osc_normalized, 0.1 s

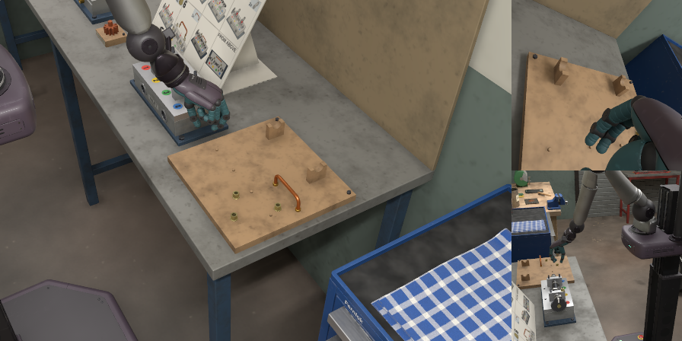R 487 -120 107, -1 -1 -100, 83 -56 0, 23, tips 15 28 125, 24 66 126, 6 66 125, -10 41 66, -22 39 59. Base. Camera -13 -1066 971, 41 60 -69, 84 -53 3

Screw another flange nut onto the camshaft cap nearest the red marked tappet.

[-0.005, -0.131, -0.043, 0.002, 0.003, 0.163, 0.53, 0.000, 0.000, 0.000, 0.000, 0.000, 0.000, 0.000, 0.000, 0.000, 0.000, 0.000, 0.000, 0.000, 0.000, 0.000, 0.000, 0.000, 0.000]
